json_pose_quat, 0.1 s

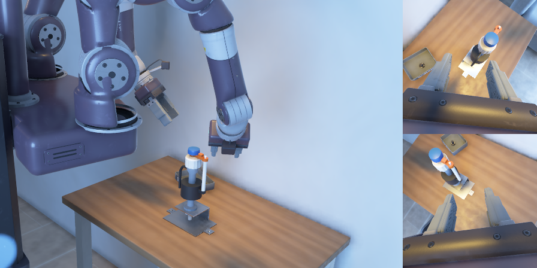R 402 -163 319, 41 53 -74, 79 -62 -1, 48. L 417 116 317, 40 -54 -74, -80 -61 1, 58. Base. Camera -337 -982 803, 58 72 -37, 79 -60 6
{"right": {"position": [0.402, -0.163, 0.319], "rotation": [0.161, -0.839, -0.408, -0.322], "gripper": 0.048}, "left": {"position": [0.417, 0.116, 0.317], "rotation": [0.163, 0.837, -0.413, 0.321], "gripper": 0.058}, "base": [0.000, 0.000, 0.000]}

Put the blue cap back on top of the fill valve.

{"right": {"position": [0.401, -0.163, 0.319], "rotation": [0.160, -0.839, -0.408, -0.322]}, "left": {"position": [0.409, 0.162, 0.318], "rotation": [0.155, 0.847, -0.391, 0.325]}}
